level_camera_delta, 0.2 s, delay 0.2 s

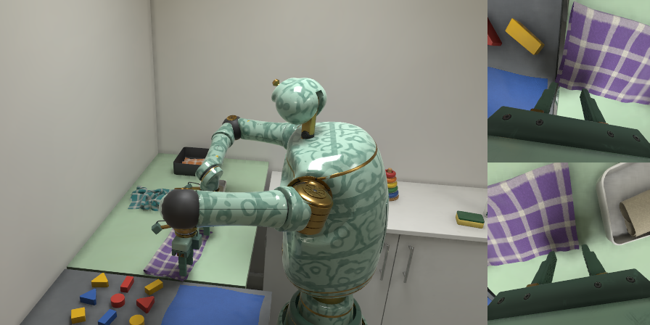R -95 823 1298, 0 100 0, 22 0 98, 49. L -148 822 1076, -1 100 0, 22 0 98, 46. Base. Camera 857, 1 40 91, 100 -3 0

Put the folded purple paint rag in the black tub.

R498480500500500500499 L499482501500500500500 B500500500
